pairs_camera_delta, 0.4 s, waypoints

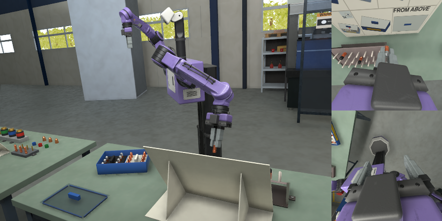R -251 -448 1785, 8 96 27, -21 -25 95, 94. L 200 135 1029, -15 99 -8, -74 -6 67, 13. Base. Camera 1478, -8 -96 -27

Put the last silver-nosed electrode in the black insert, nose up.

R: position x=+0 y=+0 z=+0 | L: position x=-160 y=-10 z=+52 rotation rx=+4.0 ry=+11.3 rz=-1.3 grip=-13
